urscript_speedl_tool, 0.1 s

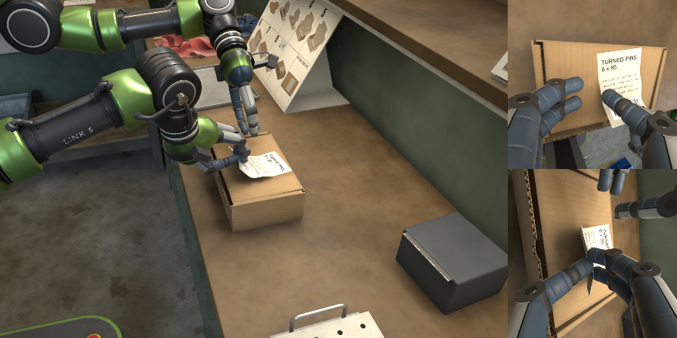R -33 446 640, 59 63 50, 64 -74 18, 0, tips 0 -8 143, 12 3 145, -12 5 145. L -7 438 730, 23 92 -32, 20 -37 -91, 20, tips 0 19 146, 12 -18 147, -12 -18 146. Base. Camera 554, 0 60 80, 100 0 0

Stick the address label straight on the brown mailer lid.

speedl(in_tool([0.000, 0.000, 0.000, 0.00, 0.00, 0.00]), a=5) # right
rq_move(255) # right
set_thumb([0.000, 0.000, 0.000]) # right
set_index([0.000, 0.000, 0.000]) # right
set_middle([0.000, 0.000, 0.000]) # right
speedl(in_tool([0.000, 0.000, 0.000, 0.00, 0.00, 0.00]), a=5) # left
rq_move(215) # left
set_thumb([0.000, 0.000, 0.000]) # left
set_index([0.000, 0.000, 0.000]) # left
set_middle([0.000, 0.000, 0.000]) # left
set_base([0.000, 0.000, 0.00])
